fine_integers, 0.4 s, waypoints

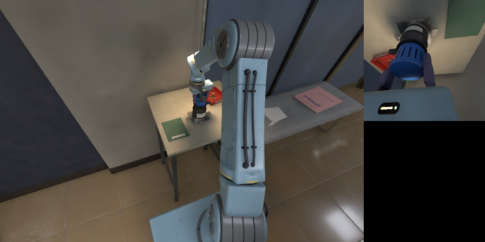R 581 -123 128, 0 0 -100, -10 99 0, 56. Base. Camera 14 158 680, 63 -23 -75, -35 -94 0
58064,-12269,12832,1627,-31360,-2,5564,0,0,0

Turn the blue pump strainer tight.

60445,-13049,12712,-12144,-29050,19,4629,9,-1,0
